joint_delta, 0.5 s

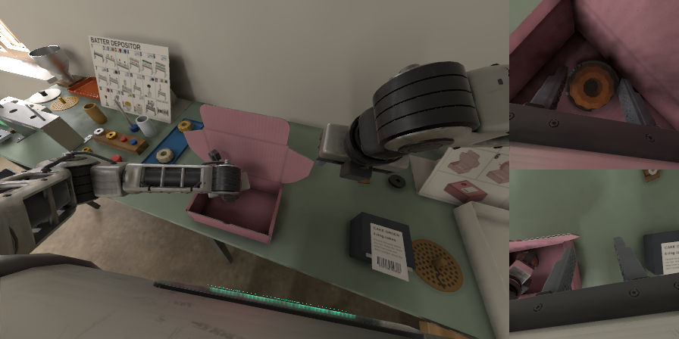R joints 96 40 -92 139 69 -94 104, 358 -121 254, 44 -5 -90, -11 -99 0, 50. L joints 47 36 -86 115 24 -91 104, 389 139 31, 40 18 -90, 40 -91 0, 66. Torso joints 473. Base. Head 9 54. Camera 113 11 536, 58 9 -81, 15 -99 0

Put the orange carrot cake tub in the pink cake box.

L499499500498498501500513 B500500500
